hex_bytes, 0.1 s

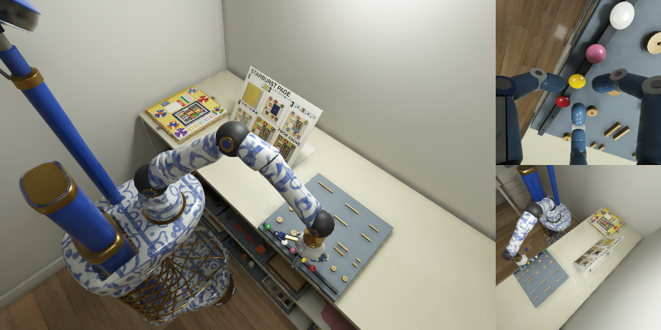R 191 930 328, -1 100 -1, 73 1 69, 35, tips 0 -26 133, 22 13 132, -22 13 133. Base. Camera 983, 0 79 62, 100 0 0

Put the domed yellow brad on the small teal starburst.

80080C8617E97FE81DC10800800800800800800800800800800800800
